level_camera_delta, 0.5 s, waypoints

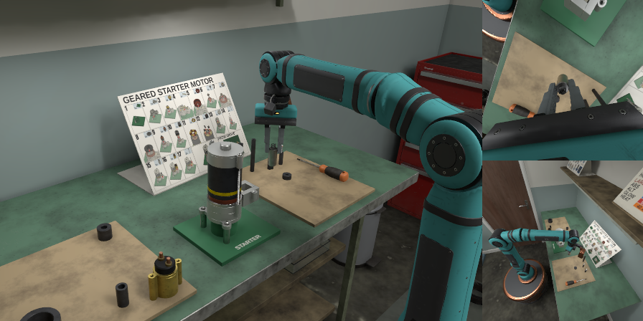R 108 495 1109, 0 100 -8, -100 0 4, 23. Base. Camera 654, 2 44 90, 100 -4 0

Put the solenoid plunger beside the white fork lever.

R425458365499552501489 B500500500
